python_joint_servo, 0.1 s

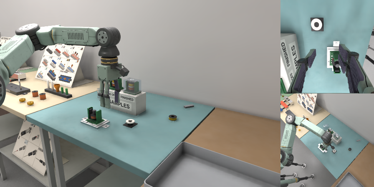R joints -40 109 80 118 69 90 10, 603 -160 101, 0 0 -100, -100 0 0, 56. Torso joints 616. Base. Camera 33 -707 397, 77 55 -32, 58 -81 0
arm.servo_j([-0.691, 1.898, 1.395, 2.061, 1.200, 1.566, 0.173])
arm.gripper.move(0.056)
torso.move(0.616)
base.move(0.000, 0.000, 0.000)

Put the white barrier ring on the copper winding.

arm.servo_j([-0.562, 1.890, 1.463, 1.961, 1.240, 1.543, 0.160])
